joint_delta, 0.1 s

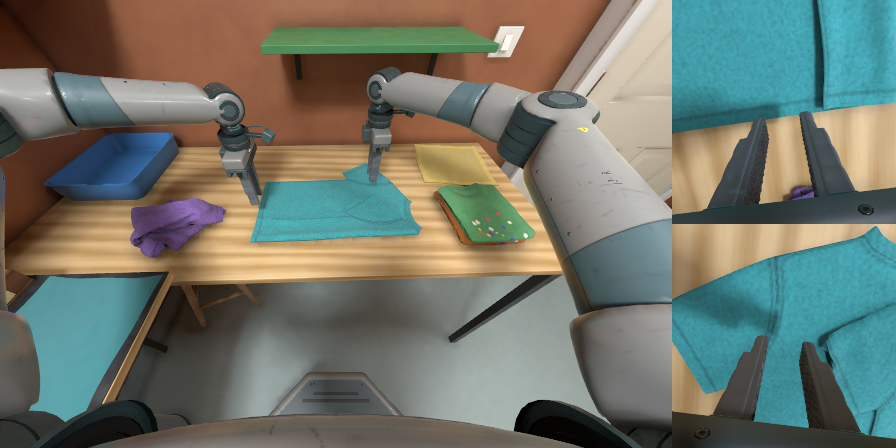R joints 95 18 -97 64 97 -87 -47, 748 -119 62, -1 0 -100, -100 -5 1, 32. L joints 107 39 -113 97 102 -76 -34, 637 240 62, 0 0 -100, -100 -5 0, 32. Torso joints 591. Base. Head 0 49. Camera 135 1 513, 66 0 -75, 0 -100 0

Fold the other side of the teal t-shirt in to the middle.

R505488504469501491481500 L503493506479507490486500 B500500500
